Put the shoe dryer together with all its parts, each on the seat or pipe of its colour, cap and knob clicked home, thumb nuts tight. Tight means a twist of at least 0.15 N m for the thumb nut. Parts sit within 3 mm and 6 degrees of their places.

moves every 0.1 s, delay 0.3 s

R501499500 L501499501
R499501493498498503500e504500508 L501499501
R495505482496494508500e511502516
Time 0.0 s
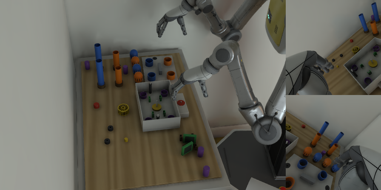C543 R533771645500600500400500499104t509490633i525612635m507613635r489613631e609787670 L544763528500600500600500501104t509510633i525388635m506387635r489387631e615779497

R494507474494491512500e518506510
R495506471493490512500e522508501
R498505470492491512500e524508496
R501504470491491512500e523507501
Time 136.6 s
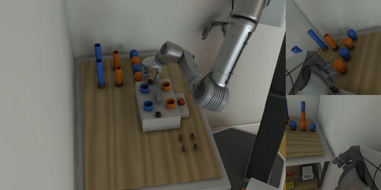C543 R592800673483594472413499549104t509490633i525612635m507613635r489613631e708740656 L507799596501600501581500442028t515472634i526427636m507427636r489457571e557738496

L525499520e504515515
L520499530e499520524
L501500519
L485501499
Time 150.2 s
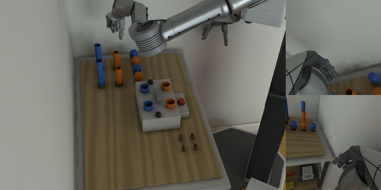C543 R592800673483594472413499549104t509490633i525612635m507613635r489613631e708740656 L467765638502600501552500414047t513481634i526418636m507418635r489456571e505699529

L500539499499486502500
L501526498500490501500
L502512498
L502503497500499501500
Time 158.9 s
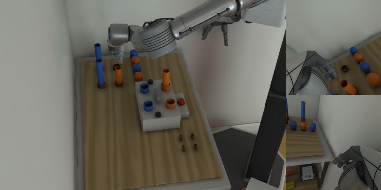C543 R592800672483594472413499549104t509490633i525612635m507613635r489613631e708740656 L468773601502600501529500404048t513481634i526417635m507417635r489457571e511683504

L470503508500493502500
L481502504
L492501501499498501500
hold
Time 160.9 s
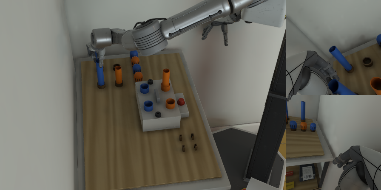C543 R592800672483594472413499549104t509490633i525612635m507613635r489613631e708740656 L446785608499600500544500410026t515473635i526431636m506429635r489457571e506694522

L501481499t502478495i498510498m500506497r500500497e495486502
L503477496t502479495i499508498
L513479486500502500500t502479494i499511497m500508496r500500497
L525484474500505499500t502477493i498513496m500510496r500500497
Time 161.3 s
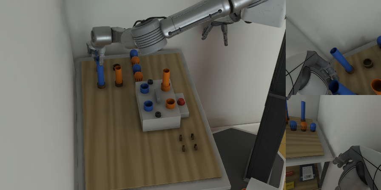C543 R592800672483594472413499549104t509490633i525612635m507613635r489613631e708740656 L447782608499600500544500410025t515473634i526432635m507432635r489457571e505692521

L533485466501506499500t502474492i497515495m499512495r500500497
L537484463501506499500t503471490i497517494m499513494r500500497
L538483462500506499500t503467487i497518493m499514493r500499497
L538483462500507499500t503466487i497519493m500515493r500499497
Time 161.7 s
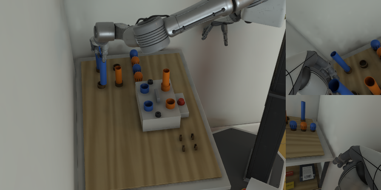C543 R592800672483594472413499549104t509490633i525612635m507613635r489613631e708740656 L453773601499600500540500408023t515470634i526431636m507432635r489457567e507685513

L538483462500507499500t503466487m500514494r500499497
L538484461500507499500t503466487
L538484461500507499500t503466487r500499498
L538483461500506499500t503466487
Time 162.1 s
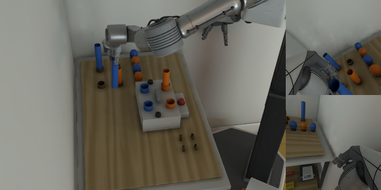C543 R592800672483594472413499549104t509490633i525612635m507613635r489613631e708740656 L469765585499600500531501405022t515470634i526431635m506433634r489456563e516676495

L538484462500506499500t503466487r500498499
L538485462500507499500t503466487
L537488462500507498500t503466487
L535491464500506498500t503466487
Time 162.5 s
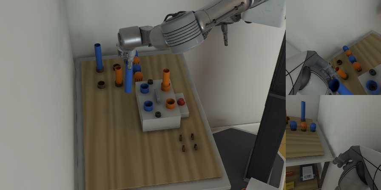C543 R592800672483594472413499549104t509490633i525612635m507613635r489613631e708740656 L487757567499600500521501402022t515470634i526431635m507432635r489454560e532659479

L528499472500505499500t503466487
L519505479t503467487
L510506488499502499500t502470489i497518494m499513495
Lt501476492i497515495m500509496
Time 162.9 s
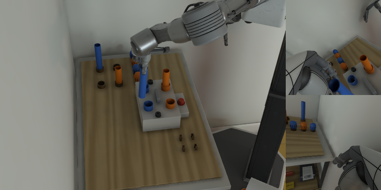C543 R592800672483594472413499549104t509490633i525612635m507613635r489613631e708740656 L500753554499600501513501401022t515470634i526431635m507432635r489453560e542650473

Lt501476492
Lt501476492m500509496
L500501498500500499500t501476492
L499506498501500497500t501476492
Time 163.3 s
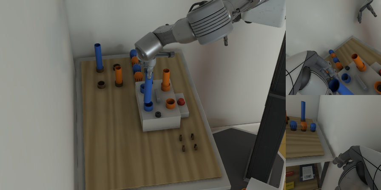C543 R592800672483594472413499549104t509490633i525612635m507613635r489613631e708740656 L504755550500600500511500401022t515470634i526431636m506432635r489453560e545648471

L498511499501500495500t501477493
L498510499500500496500t501477493e486508507
L499508498500500498500t501476492
L500506498t501476492
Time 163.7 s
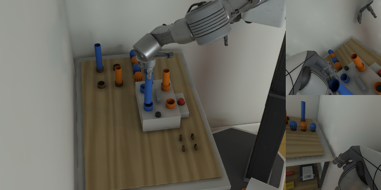C543 R592800672483594472413499549104t509490633i525612635m507613635r489613631e708740656 L504756550503600501511500401022t515470634i526431636m506432635r489453560e544648472

L502507498t501476493
L502509498t501476493
L500511498t501476493
L500514498t501473491i498517494m500511496
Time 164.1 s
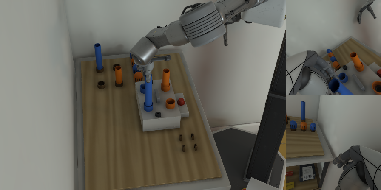C543 R592800672483594472413499549104t509490633i525612635m507613635r489613631e708740656 L503760551506600501511500401022t515470634i526431636m506432635r489453560e541651473

L500516497t502469488i497518493m500512495
L500516497t502466487i497520493m500513495
L500516497t502466487
L501515497t502467487
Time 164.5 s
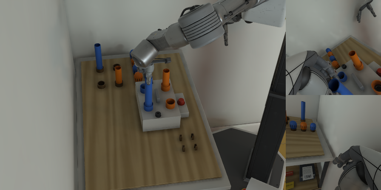C543 R592800673483594472413499549104t509490633i525612635m507613635r489613631e708740656 L503763551506600500511500401022t515470634i526432635m506433634r489453560e540653474

L501513497t502467487
L501506497t502467487
L501502497t504466487i496517494m499514494
L500502497t504466487
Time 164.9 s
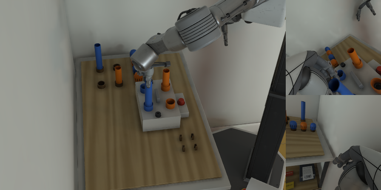C543 R592800672483594472413499549104t509490633i525612635m507613635r489613631e708740656 L503767551506600501511500401021t515470634i527432635m507433634r489453560e538656474

Lt504466487
Lt504466487
Lt504466487
Lt503474491i497514495m499511495
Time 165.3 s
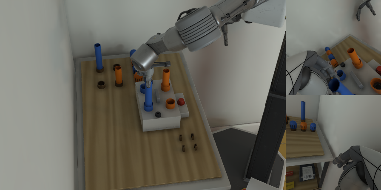C543 R592800672483594472413499549104t509490633i525612635m507613635r489613631e708740656 L503767551506600500511500401021t515470634i527431635m507432634r489453560e538655474

L501501497t501491498i499505499m500504499
L501500497t500501500i500499500m500499500
L500500497
L500500497i500499500m500499500
L500500497t500500499
L500498497t500502500i500497500m500498500
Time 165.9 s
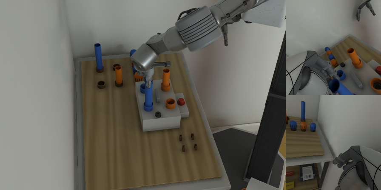C543 R592800672483594472413499549104t509490633i525612635m507613635r489613631e708740656 L503766551506600500510500401025t515472634i527430636m507431635r489453560e538655474

L500487497t499506500i500492500m500493500r500501503
L500476500t499508500i499489499m500488500r500501506
L495474511t499508500m500489500r500501506
L487479523500500501500t499504500i499495500m500494500r500501506
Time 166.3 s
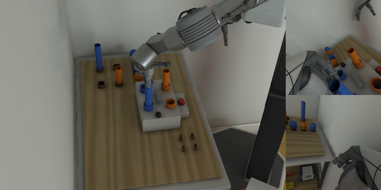C543 R592800672483594472413499549104t509490633i525612635m507613635r489613631e708740656 L503765550506600500511500401028t515473634i527428636m507429635r489453560e539655474

L480495533r500502505
L477511537500500501500r500502504e464523524
L476521538
L478524538501500502500
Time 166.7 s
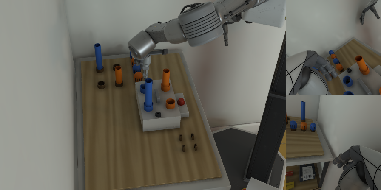C543 R592800672483594472413499549104t509490633i525612635m507613635r489613631e708740656 L499755557505600500511500401047t513481634i526417635m507417635r489455568e539651474

L480525538
L480526537
L479526537500500502500
L478527537
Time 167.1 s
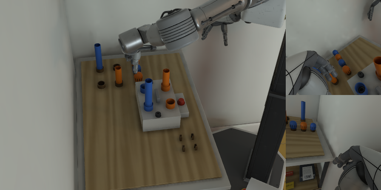C543 R592800672483594472413499549104t509490633i525612635m507613635r489613631e708741656 L489764574504600500511500401048t513481634i526417636m507417635r489457571e525662484

L478527537501500502500
L479526537501500502500
L480525535
L481523533500499502500
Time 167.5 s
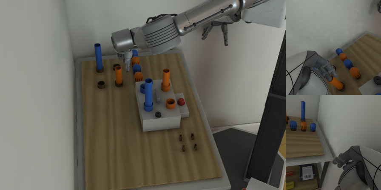C543 R592800672483594472413499549104t509490633i525612635m507613635r489613631e708741656 L479775591503600500510500401048t513481634i526417636m507417635r489457571e514675498

L484519527500500503500
L488515520
L494509510
Le497502511
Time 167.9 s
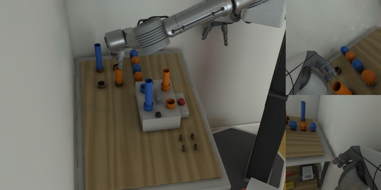C543 R592800672483594472413499549104t509490633i525612635m507613635r489613631e708741656 L471786607502600500511500401048t513481634i526417636m507417635r489457571e507687513

hold
L501500499
L501502499t500498500i500502500m500501500
L501508499500499500500t501495500i500505500m500504500
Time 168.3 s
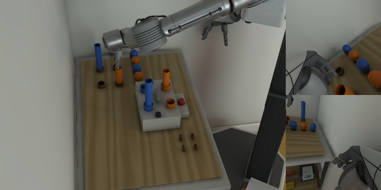C543 R592800672483594472413499549104t509490633i525612635m507613635r489613631e708740656 L468789611500600500510500401048t513481634i526417636m507417635r489457571e505690520

L501515500i500505500
L501517499t501496500i500505500m500504500
L501515499500500501500t501497500i500505500m500504500
L501511499t500497500i500505500m500504500
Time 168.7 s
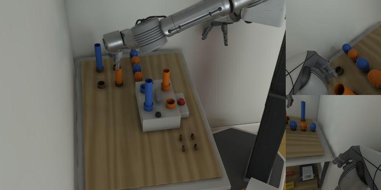C543 R592800672483594472413499549104t509490633i525612635m507613635r489613631e708740656 L468791611500600500511500401042t514478634i525420636m507420635r489457571e505691521

L501507498t500497500i500505500m500504500
L501504498t500497500i500505500m500504500
Lt501497500i500505500m500504500
Lt501497500i500506500m500504500
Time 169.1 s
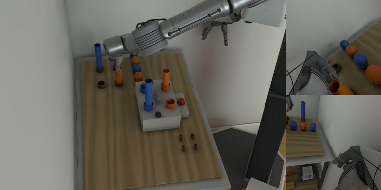C543 R592800672483594472413499549104t509490633i525612635m507613635r489613631e708740656 L468797611500600500511500401033t514474634i525426636m507425635r489457571e506696523

Lt500499500i500501499m500504500
Lt500501500i500500499m500504500
L501498499m500504500
L501494499t501493498i499504499m500502499
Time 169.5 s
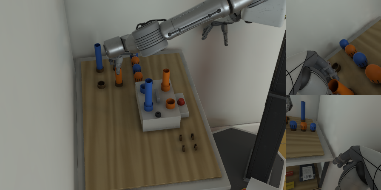C543 R592800672483594472413499549104t509490633i525612635m507613635r489613631e708740656 L468798611500600500511500401026t515473634i526431636m507430635r489457571e506696524

L501489499t502479495i499510498m500506497r500499498
L502482499t502477494m500507496r500500497
L502475498500501500500t502477494i498511497m500509496r500500497
L505468495500505500500t502477493i497513496m499511496r500500497
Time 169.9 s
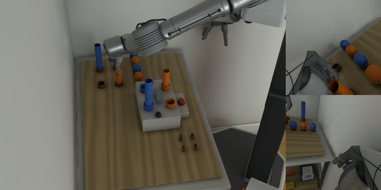C543 R592800672483594472413499549104t509490633i525612635m507613635r489613631e708740656 L468796611500600500511500401025t515472634i525432635m507432635r489457571e506696523

L509463492500510500500t502475492i497515495m499513495r500500497e495473494
L517462483500513499500t503472490i498517494m499514494r500500497e499471486
L525464475500515499500t503469488i498518493m500515493r500500497e505475478
L533471468500516499500t503466487i497519493m500516493r500499497e509478474
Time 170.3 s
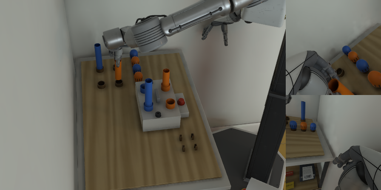C543 R592800672483594472413499549104t509490633i525612635m507613635r489613631e708740656 L469785610499600500506500400022t515470634i525431636m506432635r489456567e505689519

L537479465500516499500t503466487r500499497
L538487463500516499500t503466487
L539491462500516499500t503466487r500499498
L539493462500512498500t503466487
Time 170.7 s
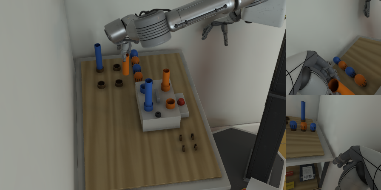C543 R592800672483594472413499549104t509490633i525612635m507613635r489613631e708740656 L482770598499600500481500402021t515470634i526432635m507432635r489456563e509675505

L539495461500508498500t504466487r500499499e518487476
L540496461t504466487r500499499e520483475
L540496461t504466487
L540497461t504466487
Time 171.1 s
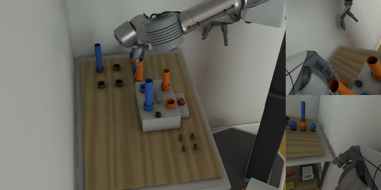C543 R592800672483594472413499549104t509490633i525612635m507613635r489613631e708740656 L496766584499600501465500406021t515470634i526433635m507432635r489455561e516671494

L539497462t504466487
L538499463t504466487
L535502466t504466486
L527508473t504466486
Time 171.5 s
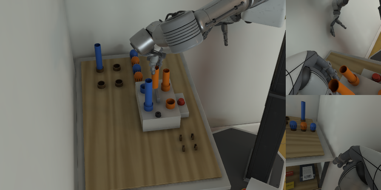C543 R592800672483594472413499549104t509490633i525612635m507613635r489613631e708740656 L513765568500600501463500407021t515470634i526433635m507432635r489454560e528662482

L519511481t504466487
L510508489t504467487
Lt504467487
Lt504467487
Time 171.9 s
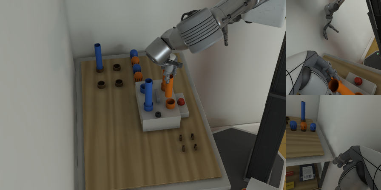C543 R592800672483594472413499549104t509490633i525612635m507613635r489613631e708740656 L526766555500600501463501407021t515470634i526432635m507432635r489454560e539656474

Lt504466487
L500502499t504467487
L500510500499501500500t504467487
L500517501t504467487
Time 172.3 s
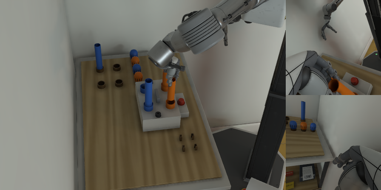C543 R592800672483594472413499549104t509490633i525612635m507613635r489613631e708740656 L528768554500600501463501407021t515470634i526432635m507432635r489454560e540656473

L499515500500500499500t504467487
L499510499t504467487
L501509498t504467487
L502511498t504467487e492506505
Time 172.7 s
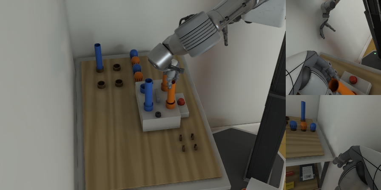C543 R592800672483594472413499549104t509490633i525612635m507613635r489613631e708740656 L528772554501600500462500407021t515470634i526432635m507432635r489454560e538659474

L501514498t504466487
L500515498t504466487
L500516498t504466487
L500515498t504466487
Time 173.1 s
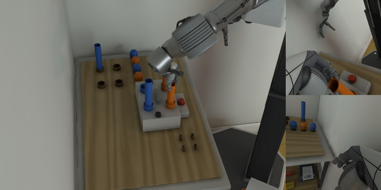C543 R592800672483594472413499549104t509490633i525612635m507613635r489613631e708740656 L528776554501600500463500407021t515470634i526433635m507432635r489454560e536662475

L500513498t504466487
L501511498t504466487
L501506498t504466486i497517494
L500503498t504465486
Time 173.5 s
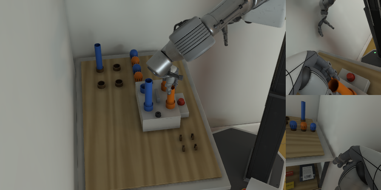C543 R592800672483594472413499549104t509490633i525612635m507613635r489613631e708741656 L527780554501600500463500407021t515470634i526433635m507432635r489454560e535665476

L500503498t504466486
Lt504466486i496517494
L501503498t504466487
Lt504466487
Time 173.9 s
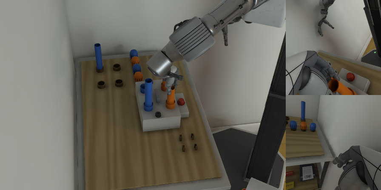C543 R592800672483594472413499549104t509490633i525612635m507613635r489613631e708741656 L527780554501600500463500407021t515470634i527433635m507432635r489454560e535665476

Lt503474491i497513496m499512495
L500502498t501491498i499505499m500504499
L500501497t500501500i501500500m500499500
Li501500500
Li500499500
L500501497t500500499m500499500
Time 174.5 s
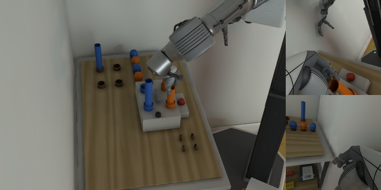C543 R592800672483594472413499549104t509490633i525612635m507613635r489613631e708741656 L527780554501600500463500407023t515471634i526432636m507432635r489454560e535665476

L500499497t500502500i499497500m500497500
L500487497t499506500i499492499m500493500r500501503
L499474501t499508500i499488499m500488500r500503506
L491474516500503501500t498509500i499488499m500488500r500502508
L482481531500505501500t498510500i500490500m500489500r500502507
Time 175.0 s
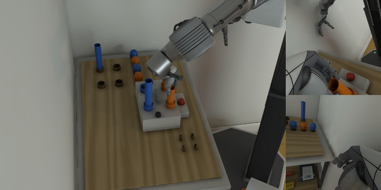C543 R592800672483594472413499549104t509490633i525612635m507613635r489613631e708741656 L527780554501600500463500407027t515472633i527429636m507429635r489454560e535665476

L475491542500506500500i500493500m500493500r500500505
L472498546501506500500r500500503
L472501546501506500500e462521537
L474502545500506500500
